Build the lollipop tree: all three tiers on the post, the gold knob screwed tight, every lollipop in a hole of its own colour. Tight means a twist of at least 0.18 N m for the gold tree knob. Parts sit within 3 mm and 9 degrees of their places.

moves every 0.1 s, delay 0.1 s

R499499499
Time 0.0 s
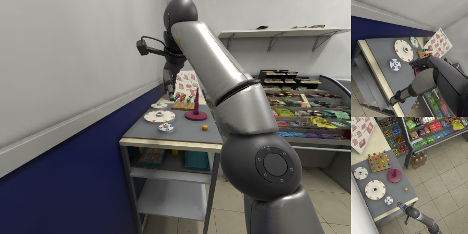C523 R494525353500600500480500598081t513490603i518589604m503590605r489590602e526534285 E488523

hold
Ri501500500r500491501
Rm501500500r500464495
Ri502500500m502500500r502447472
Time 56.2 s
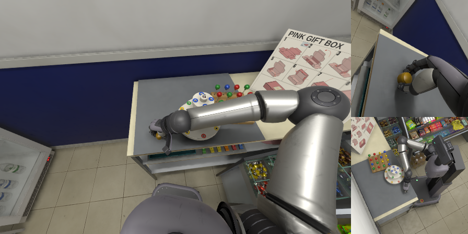C557 R481626307500600500414500551025t512519605i521555606m505556605r492533555e571555289 E509556

R500499500t501511498i499493498m500498499r500501499
R500491500500499500500t502518496i499491498m500495498r500500498
R500481500500497500500t502519495i498490497m500493497r500500497
R503467502500491500500i498489497m500492497e509484488
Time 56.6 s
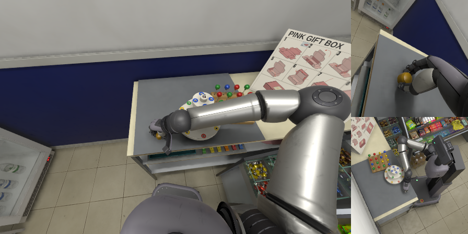C557 R481624307500600500413500550022t512521605i521554606m505556605r492534553e571554288 E509556

R508458503500485499500t502518495i498488497r500500498e515486485
R514451506500480500500r500500498e522494483
R519449507500477500500t502519494r500500498e525502484
R524449508500476500500r500500498e524509486
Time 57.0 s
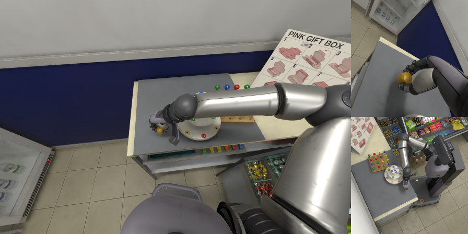C557 R485610309501600500406501533021t512521605i521554606m505556605r492534551e577551283 E509556

R527451509500475500500t502520494i497488496m499491497r500500498
R530452510500474500500r500501498
R532453511499474501500
R534453511499475501500
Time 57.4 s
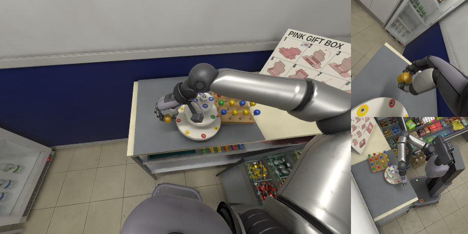C557 R496592313500600500400500503021t512521605i520554606m504556605r492535548e583554280 E509556

R535454512499475500500r500501499
R536455512500475500500e500500500
R537457513500475500500e496499503
R538459513500476500500e493498505
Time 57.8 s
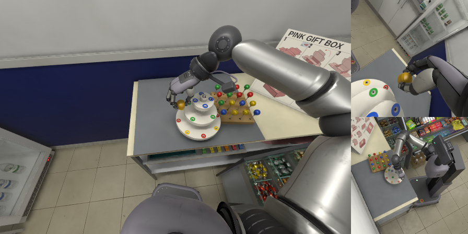C557 R508578317500600500403500476021t512521605i520554606m504556605r492535547e584554279 E509556

R539464514500476500500
R539475514500476499500
R536488513500477499500
R526502509500481499500
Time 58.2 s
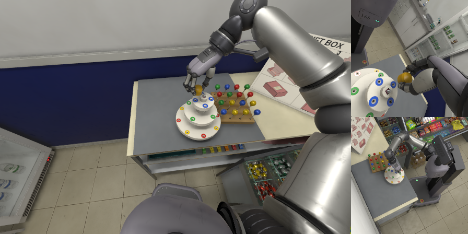C557 R519570321500600500411500454021t512521605i520554606m504556605r492535547e581554281 E509556

R516511506500485500500
R507511502
hold
R499503499500498499500
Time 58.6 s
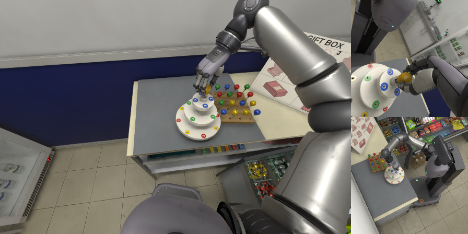C557 R524573322499600500418499443021t512521605i520554606m504556605r492535547e581555282 E509556

hold
hold
R499499500
R499499500
hold
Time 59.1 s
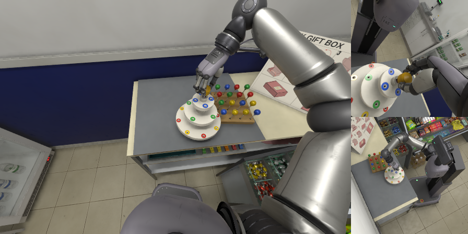C557 R524574322500600500418500442021t512521605i520554606m504556605r492535547e581555282 E509556

R499500499
R499502498
R499504498
R499505499
R499506499
R499507499
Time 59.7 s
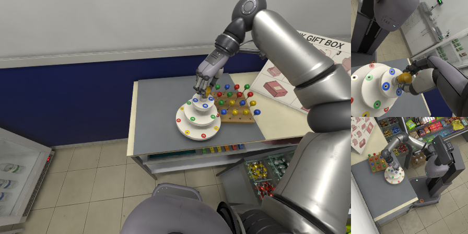C557 R524575322500600500418500442021t512521605i520554606m504556605r492535547e581556282 E509556

R499507499
R499508500
R499507500
hold
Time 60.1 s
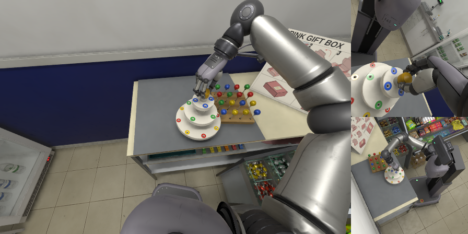C557 R524577322500600500418500442021t512521605i520554606m504556605r492535547e582557282 E509556

hold
R499499500
hold
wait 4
R500500500500522500500t502522493i498487496r500501499
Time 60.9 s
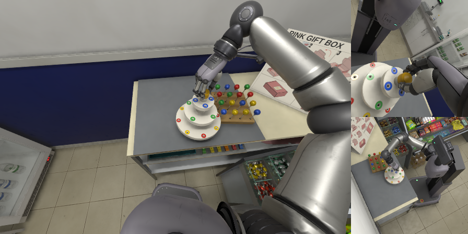C557 R524577322500600500418500442021t512521605i520554606m504556605r492535547e582557282 E509556

R500500500500543499500m501491496
R500500500500560499500e534495463
R500500499500566500500m500490496
R500500500500568500500
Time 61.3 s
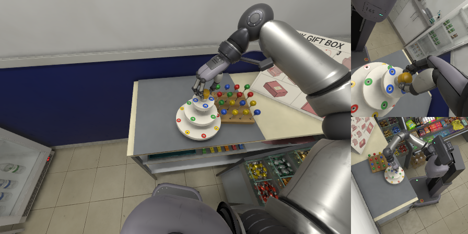C557 R524578322501600499401501483021t511522604i521554606m506556605r492536547e591555273 E509556

R500500500501568500500e523488460
R500500499501569500500
R500500499501569500500
R500500499501569500500e498473480
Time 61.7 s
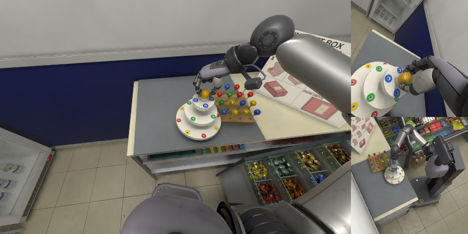C557 R524578322501600499417502555021t511522604i521554606m505556605r492536547e596550261 E509556

R500500499501569500500
R501500499501569500500t505521493i497486495e480466499
R501499499502569499500
R501499499502569499500
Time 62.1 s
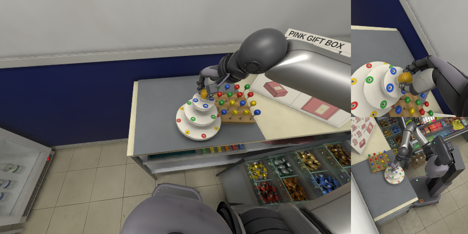C557 R524578322500600498478502597021t511522604i521554606m505556605r492536547e591539259 E509556

R500499498501570498500e453460516
R500499498501570498500
R500499498501570498500e444470522
R500499498501569498500
